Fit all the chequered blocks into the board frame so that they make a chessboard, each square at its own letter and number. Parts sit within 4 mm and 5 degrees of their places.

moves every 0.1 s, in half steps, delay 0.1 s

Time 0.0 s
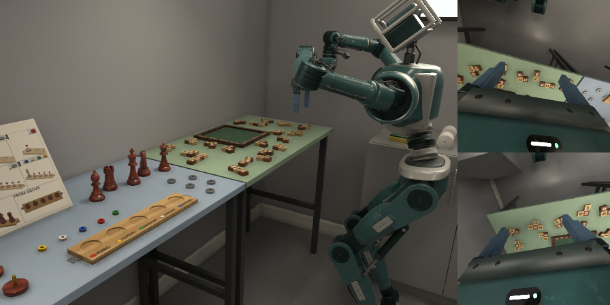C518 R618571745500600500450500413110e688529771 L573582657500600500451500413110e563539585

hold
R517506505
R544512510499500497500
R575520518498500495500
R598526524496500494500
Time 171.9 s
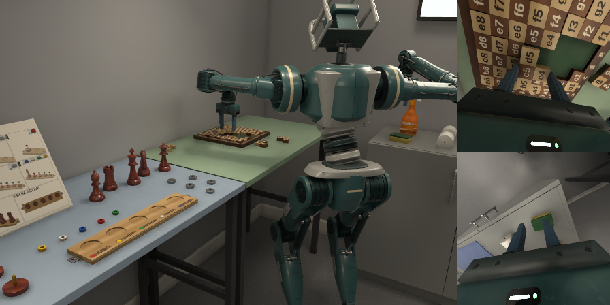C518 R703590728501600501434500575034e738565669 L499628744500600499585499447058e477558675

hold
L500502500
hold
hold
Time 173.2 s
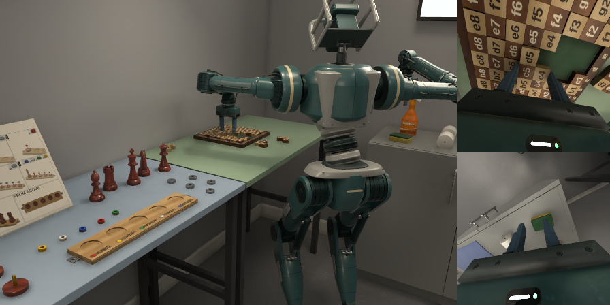C518 R703590728501600501434500575034e738565669 L500631744501600499585499447058e477559675

L498508499
L498508499
hold
L498502499
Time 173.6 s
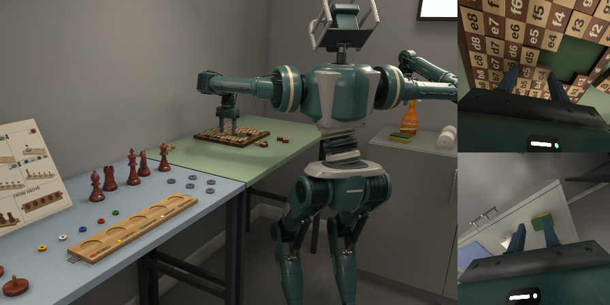C518 R703590728501600501434500575034e738565669 L499632744501600500585499447058e477560675

hold
L500502500500500500510
L500502500500500500506e502490501
Le501492503
hold
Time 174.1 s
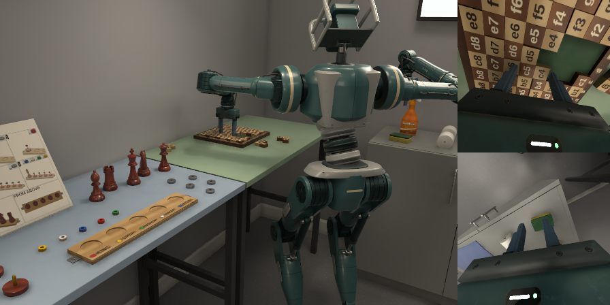C518 R703590728501600501434500575034e738564669 L499633744501600500585499447064e477559675

hold
hold
L500490500
L501478498500504500500
L511468494500516500500
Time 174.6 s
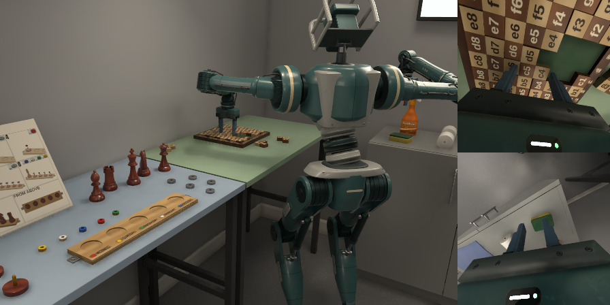C518 R703590728501600501434500575034e738564669 L499632744501600500585499447064e477559675

L525466487499532502500
L544474477499556502500
L559486468500574500509
L565494464500584500500
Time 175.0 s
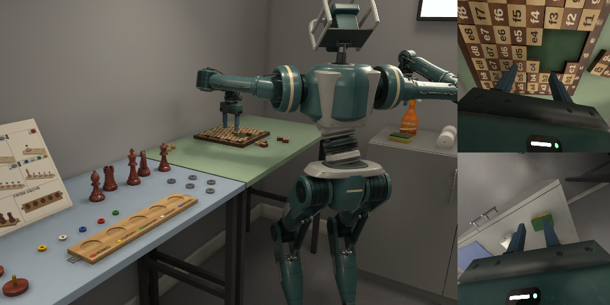C518 R703590728501600501434500575034e738564669 L505626741500600499569499427064e477557674

L566498461500588500500
L569500460498590499500e501494503
L568500461498588499500e504494510
L570502462500590500500e506494516
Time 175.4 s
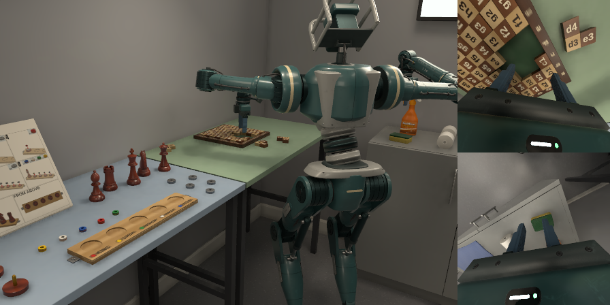C518 R703590728501600501434500575034e738565669 L519625733500600500511500401073e477557673

L568506463500586500500
L562510465500578500500
L551510472500566500500
L536508481498546499500
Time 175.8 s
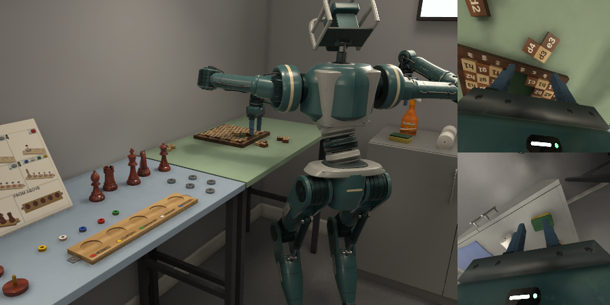C518 R703590728501600501434500575034e738564668 L533626725499600500448500415073e478556677

L520506489498526499500
L509506495500512500500
L503506499
L500504500
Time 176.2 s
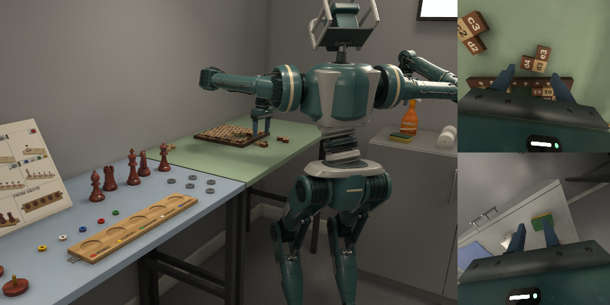C518 R703590728501600501434500575034e738564668 L539628722499600500429499430073e479557680

hold
hold
L500508500
L501516503500498500500
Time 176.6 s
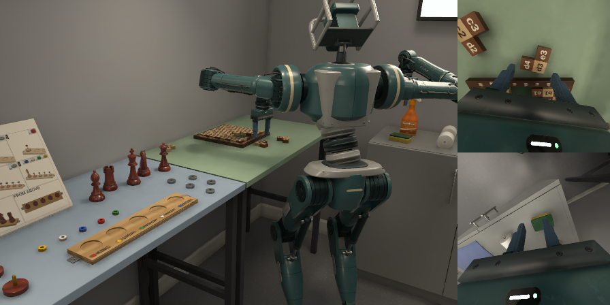C518 R703590728501600501434500575034e738564668 L539628722499600500429499429073e480557680

L501524503
L500528500
L500526500
L500524500
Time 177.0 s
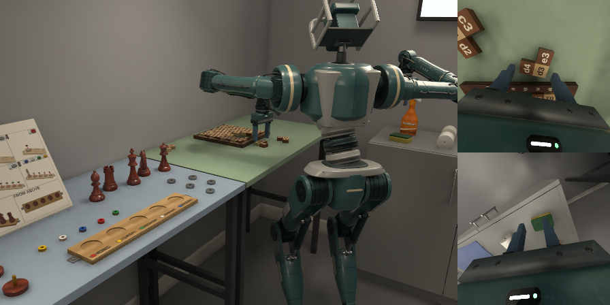C518 R703590728501600501434500575034e738564668 L539633722499600500430499429073e480559681

L500516500
L500508500
hold
hold
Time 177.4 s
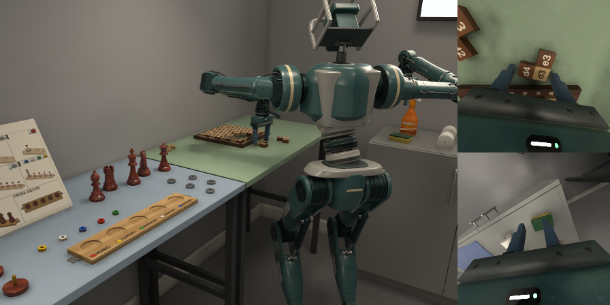C518 R703590728501600501434500575034e738564668 L539637722499600500430499429073e480561681

L502500501500500500474
hold
L500500500
hold
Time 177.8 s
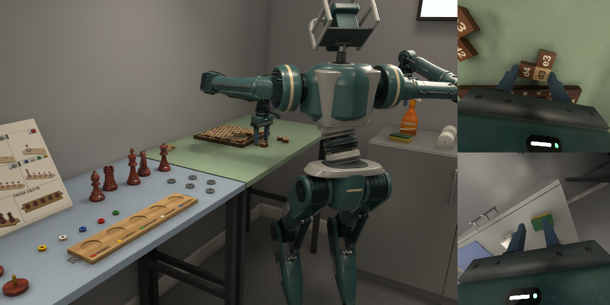C518 R703590728501600501434500575034e738564668 L539637722499600500430499429059e480561682

hold
hold
L500490500
L497478501500496500500
L491470507500484500500e497480492
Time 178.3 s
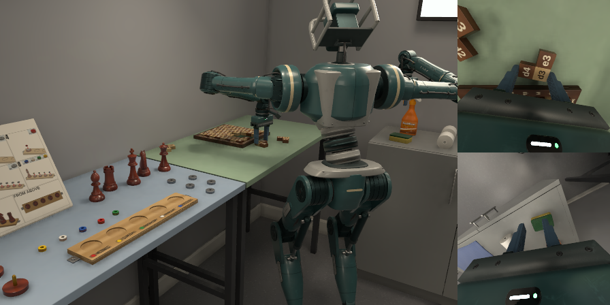C518 R703590728501600501434500575034e738564668 L539636722499600500430499429058e480561681

L480464516500468500500
L469464528500444500500
L457468536500426500500
L451478540500416500500
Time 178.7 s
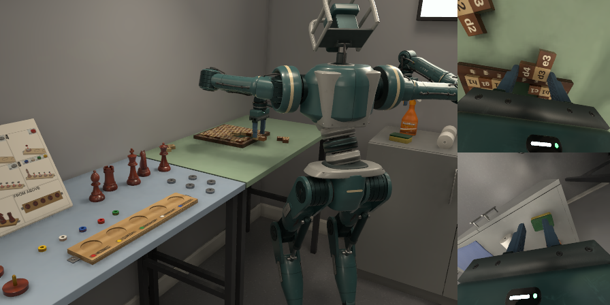C518 R703590728501600501434500575034e738565669 L535628726499600500450500414058e479557679

L450486542500412500500
L450494542500412500500e499492497
L447500543500410500500
L450502542500412500500
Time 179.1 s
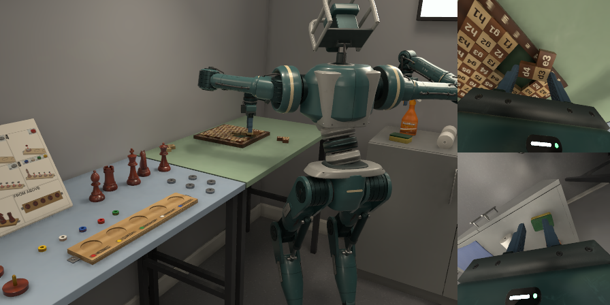C518 R703590728501600501434500575034e738565669 L524625735500600499513499401058e478556678

L451504540502414501500
L454506537502420501500
L463506532500434500500
L474506521500454500500
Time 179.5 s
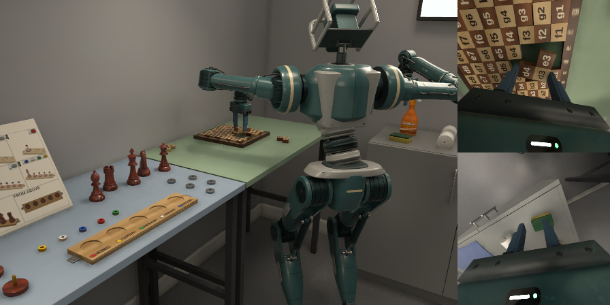C518 R703590728501600501434500575034e738565669 L513626743501600499570499429058e479557679

L486506512501476503500
L494506504501490503500
L499508502
hold
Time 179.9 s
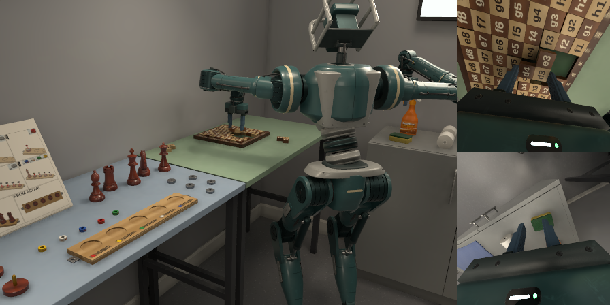C518 R703590728501600501434500575034e738565669 L510627747500600499585500447058e480558680

L500504500
hold
L500502500
hold
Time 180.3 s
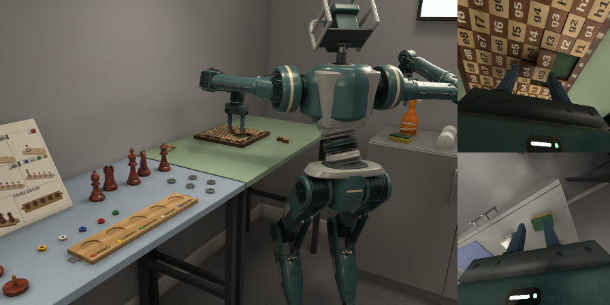C518 R703590728501600501434500575034e738565669 L510628747500600499585500447058e480558680

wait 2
L500502500499500497500
L501506498
L503506499
L501506498
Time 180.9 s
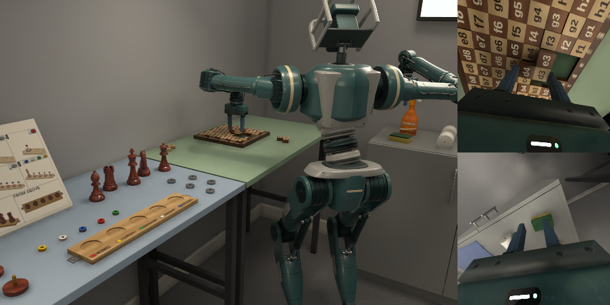C518 R703590728501600501434500575034e738565669 L510629747501600499585498447058e480559680

L500506500
L500506500
L499506502
L498506504
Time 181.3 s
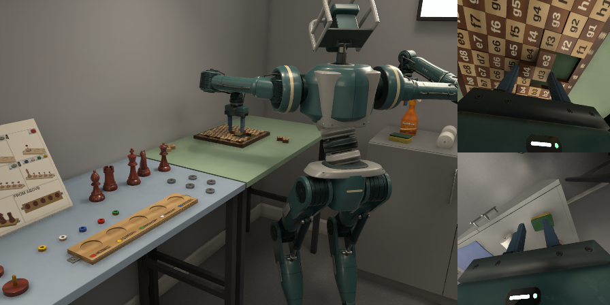C518 R703590728501600501434500575034e738565669 L510630746501600499585498447058e480559680

L499508502
L500508500
L500506500
L500504500
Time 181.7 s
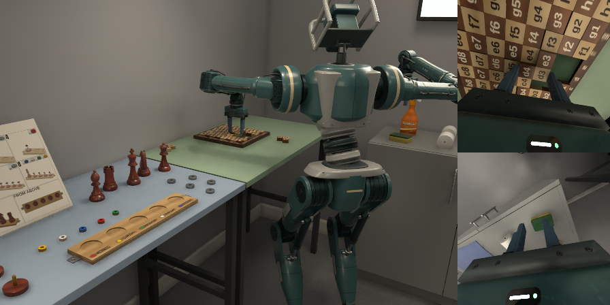C518 R703590728501600501434500575034e738565669 L510632747501600499585498447058e480560681

hold
L500502500500500500510
L500502500501500498506
hold
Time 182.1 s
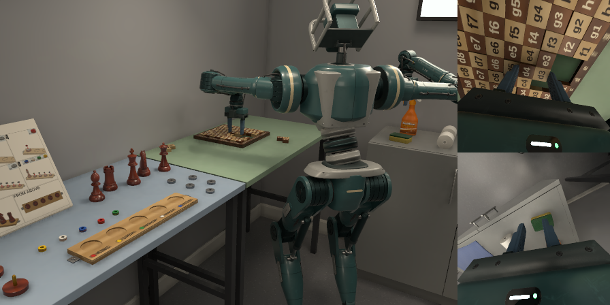C518 R703590728501600501434500575034e738565669 L510633747501600499585498447058e480560681

hold
hold
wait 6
L500488500e503486503
L498476499500496500500e500484500
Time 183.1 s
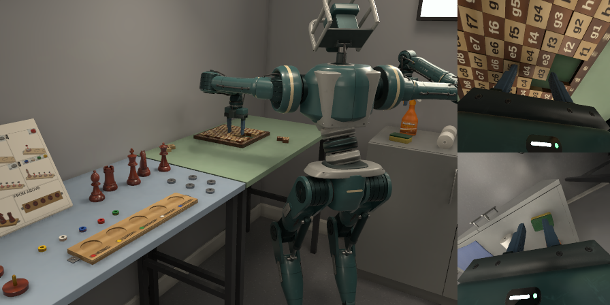C518 R703590728501600501434500575034e738565669 L510633747502600499585498447064e480560681

L488468493502486501500
L470468483504470500500
L449476472508448497500
L431486462510430496479
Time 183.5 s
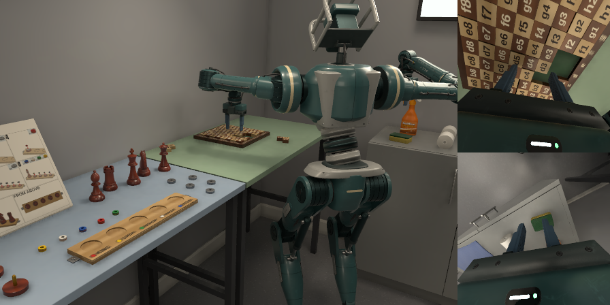C518 R703590728501600501434500575034e738565669 L506627745502600501590499457064e478557677

L422494458512424497500
L416498456513418499500
L417500454512418503500
L417500454511420505500
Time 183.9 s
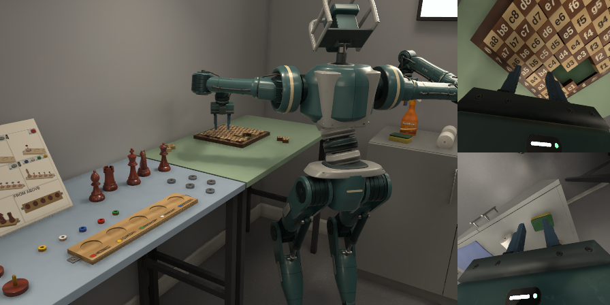C518 R703590728501600501434500575034e738565669 L490625736500599511599498513046e472559659

L415500454511418505500
L414500453510416506500
L414500451509418510500
L414500451508420512500
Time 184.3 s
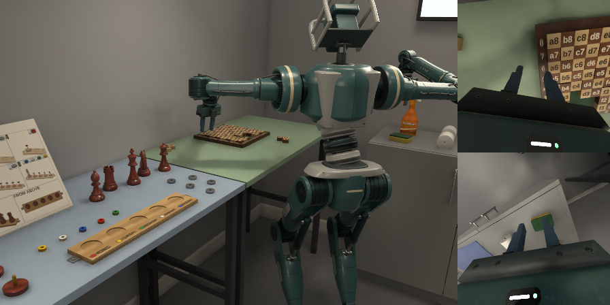C518 R703590728501600501434500575034e738565669 L471625726488598516573498569043e471561644

L415498449505418513500
L414498446503416512500
L416502447501418513500
L417504445499420513500
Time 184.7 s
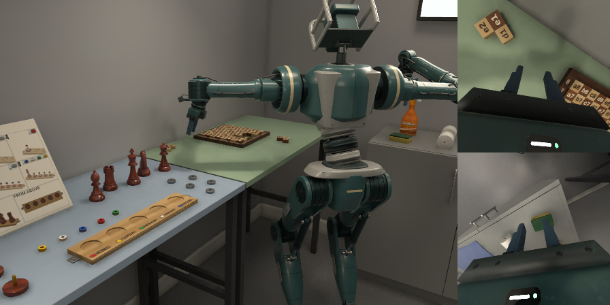C518 R703590728501600501434500575034e738565669 L453625715471596507519499598043e471561637

L427506452499428513500
L439508459498438510500
L458506471497456507500
L478504484498476506500
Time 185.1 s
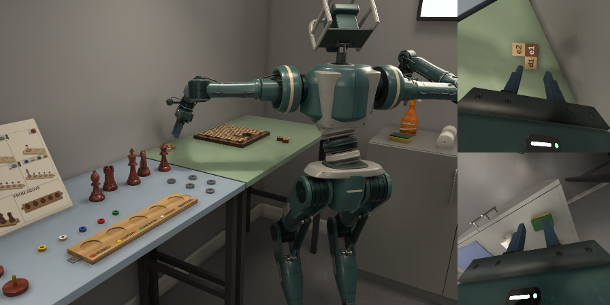C518 R703590728501600501434500575034e738565669 L437626704465593487465499594043e471562639

L492506492499490502500
L497506497
L499504502
hold
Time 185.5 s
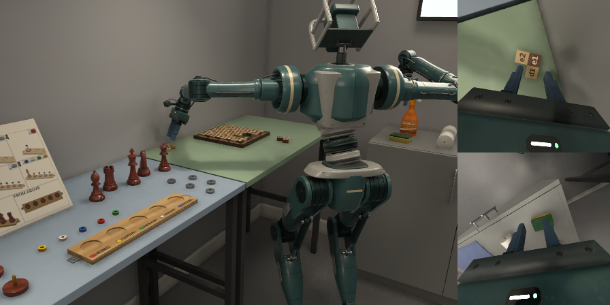C518 R703590728501600501434500575034e738565669 L434627702465592483455500589043e471562640

hold
hold
L500508500
L501516498499500502500
L499524497
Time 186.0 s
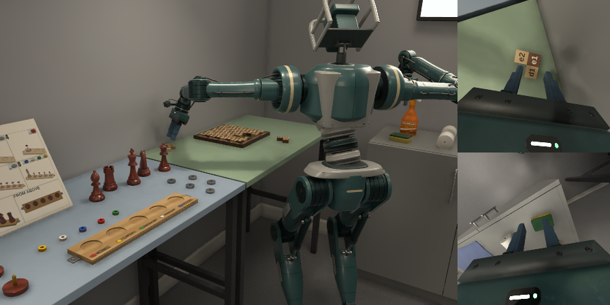C518 R703590728501600501434500575034e738565669 L434628702465592483455499589043e471562641

L500528500
L500528500
L500524500
L500516500
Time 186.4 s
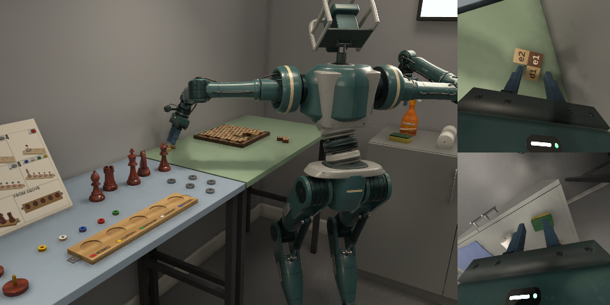C518 R703590728501600501434500575034e738565669 L434633702464592482455499589043e471563642

L500508500
L500504500
hold
hold
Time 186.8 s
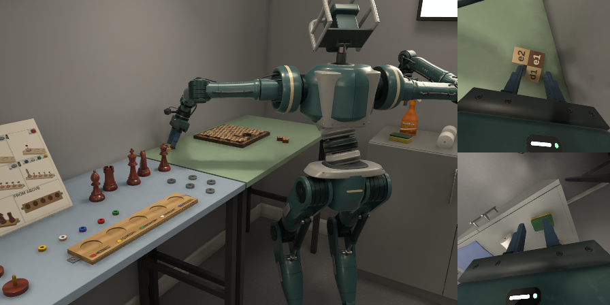C518 R703590728501600501434500575034e738565669 L434636702464592482455499589043e471563643

L500500500500500500474
hold
hold
hold
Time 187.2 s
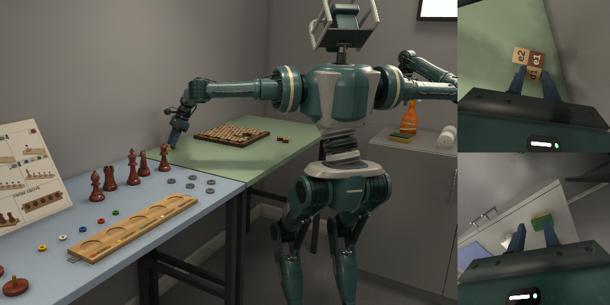C518 R703590728501600501434500575034e738565669 L434636702464592482455499589029e471563643

hold
hold
L500490500
L502478501500504500500
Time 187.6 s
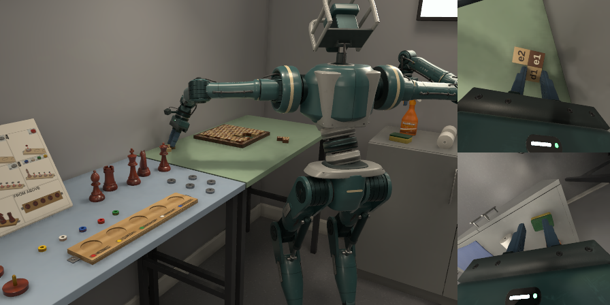C518 R703590728501600501434500575034e738565669 L434636702464592482455500589028e471563643

L517468507500514500500
L535464515500530500500
L560464527500552500500
L578468535500568500500
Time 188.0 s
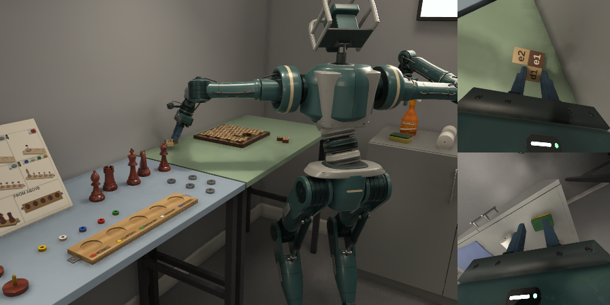C518 R703590728501600501434500575034e738565669 L439629704461592489470499596028e471562639

L591478541500578500500
L597488543498582499500
L601494545498582499500
L601498543500580500500
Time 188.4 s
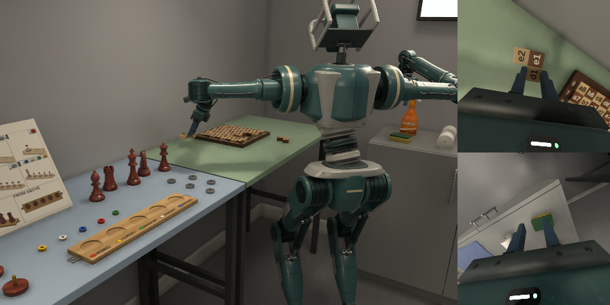C518 R703590728501600501434500575034e738565669 L459624713461591512529500596028e472562634

L602502541501582498500
L604502542501584498500
L604500542501584498500
L603500539500582500500
